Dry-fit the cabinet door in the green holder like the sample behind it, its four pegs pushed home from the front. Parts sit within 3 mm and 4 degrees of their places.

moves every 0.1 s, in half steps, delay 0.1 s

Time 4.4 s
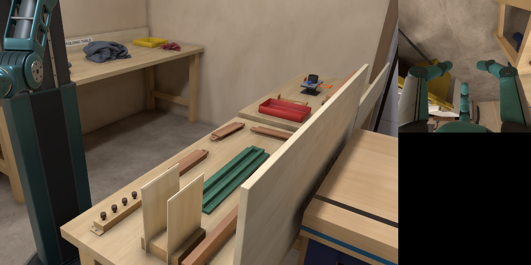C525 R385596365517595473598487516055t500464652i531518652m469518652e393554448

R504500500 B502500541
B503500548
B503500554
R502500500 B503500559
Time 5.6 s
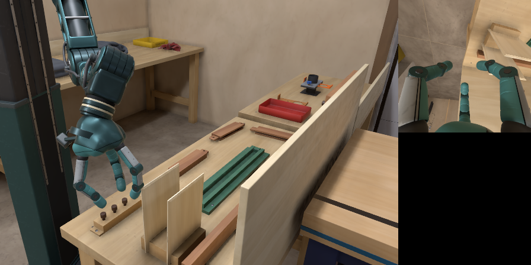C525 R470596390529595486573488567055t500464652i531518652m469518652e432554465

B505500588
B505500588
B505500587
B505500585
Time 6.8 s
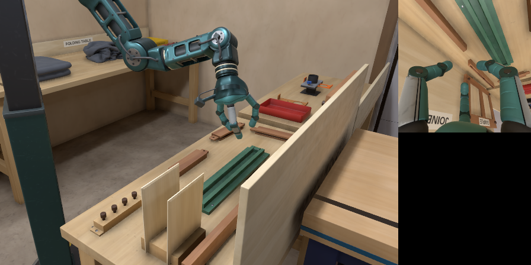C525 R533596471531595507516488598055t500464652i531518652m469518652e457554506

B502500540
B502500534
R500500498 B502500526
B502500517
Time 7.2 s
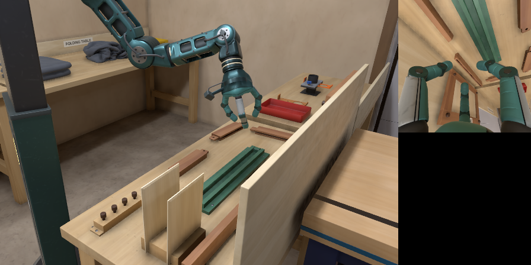C525 R538596486530595510506488599055t500464652i531518652m469518652e459554513

R500500496 B501500509
B502500503
B510500500
B522500500
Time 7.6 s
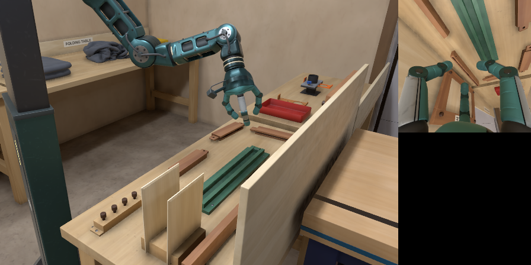C525 R539595489531595511505487599055t500464652i531518652m469518652e460554515

B535500501
B547500503
B556500503
B562501503
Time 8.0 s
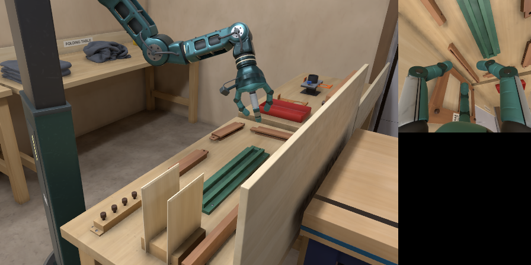C525 R554596499531595511505487599055t500464652i531518652m469518652e475554525

B565501503
R498498500 B567500501
B566500499
B562500501
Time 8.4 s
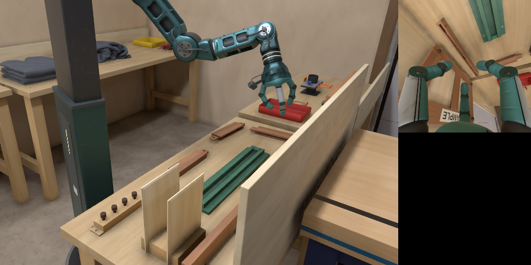C525 R577595516530595511504487599055t500464652i531518652m469518652e497554542

B554500502
B546500501
B535500501
B523500500
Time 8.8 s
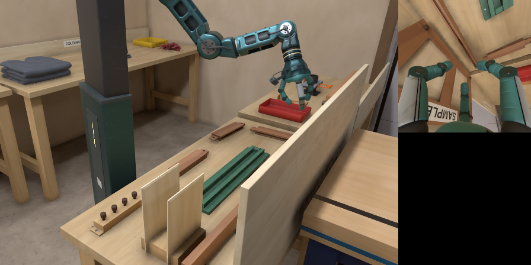C525 R594596529530595511504488599055t500464652i531518652m469518652e514554554

B510500500
hold
hold
hold
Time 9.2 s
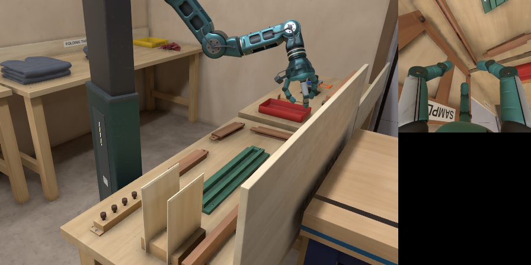C525 R595596530530595511504487599055t500464652i531518652m469518652e516554555

hold
hold
R510512497
R517522489
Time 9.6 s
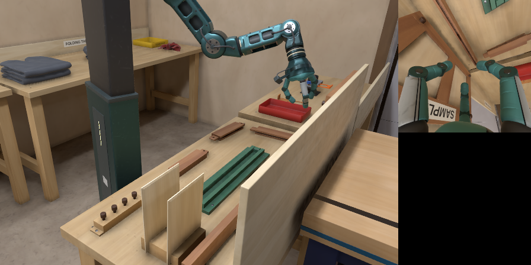C525 R596597530530595511504488599055t500464652i531518652m469518652e516554555

R523532484
R527536484
R525532486
R517522491
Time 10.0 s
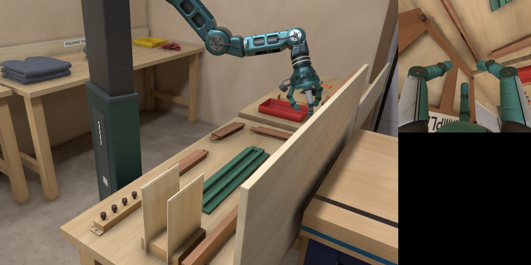C525 R601603526530595511504487599055t500464652i531518652m469518652e520550553

R508512497
hold
R498498502500498500500
hold
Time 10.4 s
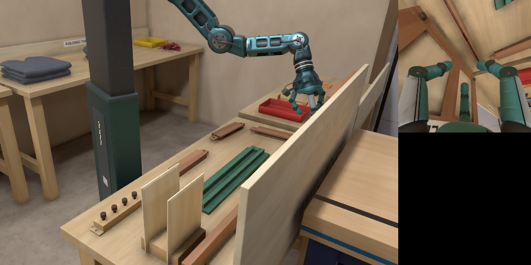C525 R602605526530595511503487599055t500464652i531518652m469518652e521549553

hold
R502502500
R502508500e502506500
R500520500e500520500
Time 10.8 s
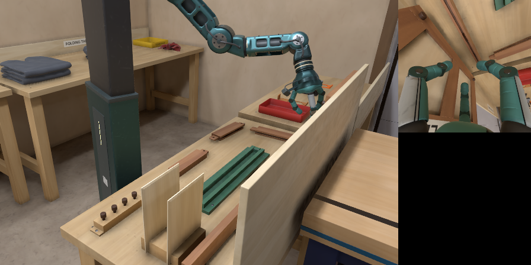C525 R602605526530595511503487599055t500464652i531518652m469518652e521549553

R498534500e500536502
R500546500e500542502
R500554500e500544500
R500550500e500542502
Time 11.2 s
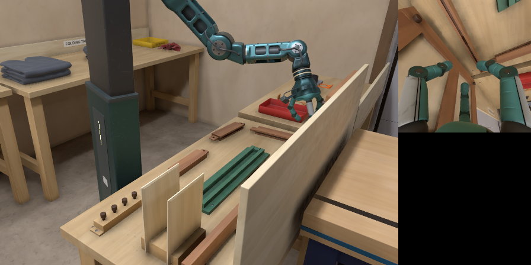C525 R602614526530595511503487599055t500464652i531518652m469518652e521557553

R500544500e500542502
R500540500e500542500
R500542500e500542502
R500542502e500542502
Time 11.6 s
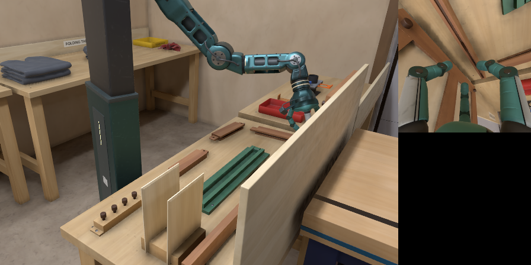C525 R602624526530595511503487599055t500464652i531518652m469518652e521566553

R500540500e500542502
R500540500e500542500
R500540500e500542500
R500540500e500542500
